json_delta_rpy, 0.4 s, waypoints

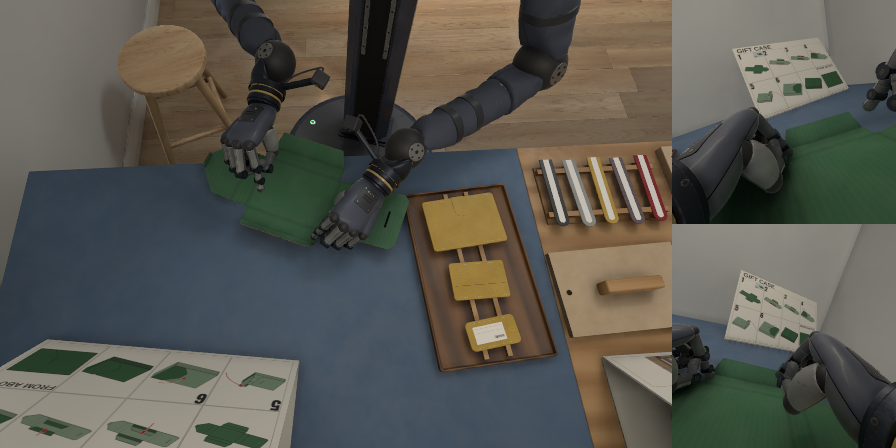R 474 -101 863, 66 23 -72, 75 -26 61, 0, tips 23 45 81, 17 48 125, 6 43 75, -10 40 66, -23 38 61. L 521 16 810, 44 -52 -73, -85 3 -52, 0, tips 21 -44 80, 18 -46 124, 6 -43 74, -10 -40 66, -22 -39 60. Base. Camera 751 107 1501, -35 -9 -93, -26 96 1

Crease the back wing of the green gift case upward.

{"right": {"position": {"x": -5.8, "y": -6.2, "z": -45.1}, "thumb": {"thumb_x": -2.4, "thumb_y": -0.5, "thumb_z": -0.4}, "index": {"index_x": 0.1, "index_y": -0.3, "index_z": 0.1}, "middle": {"middle_x": -0.1, "middle_y": -0.2, "middle_z": -0.8}, "ring": {"ring_x": 0.0, "ring_y": 0.1, "ring_z": -0.5}, "little": {"little_x": 0.4, "little_y": 0.2, "little_z": -1.0}}, "left": {"position": {"x": -0.2, "y": 0.3, "z": -6.5}, "rotation": {"roll": 0.4, "pitch": 0.5, "yaw": 0.1}, "thumb": {"thumb_x": 0.0, "thumb_y": -0.6, "thumb_z": 0.1}, "index": {"index_x": -1.0, "index_y": 0.8, "index_z": -0.8}, "middle": {"middle_x": -0.1, "middle_y": -0.1, "middle_z": 0.0}, "little": {"little_x": 0.1, "little_y": 0.0, "little_z": 0.0}}}
